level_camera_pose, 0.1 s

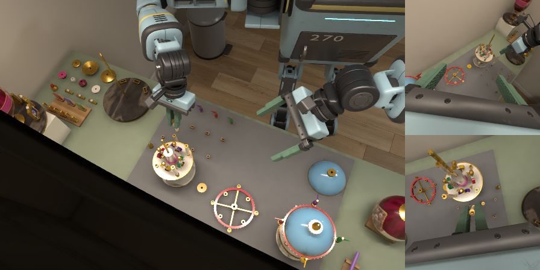R -164 833 422, -15 94 -31, -89 1 46, 11. L 94 684 305, -75 64 -16, -20 0 98, 110. Base. Camera 1051, -9 91 41, 100 9 0
R459708355485594469411501546011 L524671326425564484480500598110 B500500500

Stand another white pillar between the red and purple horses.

R452708349485594469411500546007
